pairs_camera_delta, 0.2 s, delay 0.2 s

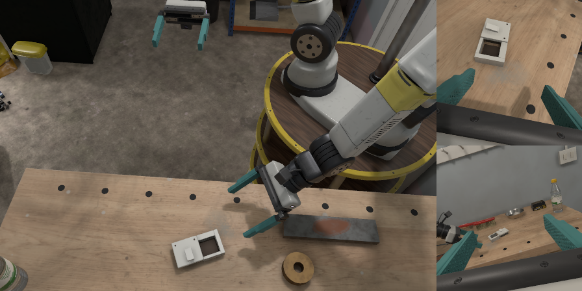R -107 -273 896, -13 86 -49, -99 -10 9, 110. L 58 161 839, -70 55 45, -29 -80 52, 110. Camera 846, 3 -55 -83

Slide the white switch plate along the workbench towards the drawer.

R: position x=+0 y=+0 z=+0 rotation rx=+0.0 ry=-0.1 rz=+0.0 | L: position x=-26 y=+33 z=-19 rotation rx=+0.0 ry=-0.7 rz=-1.3
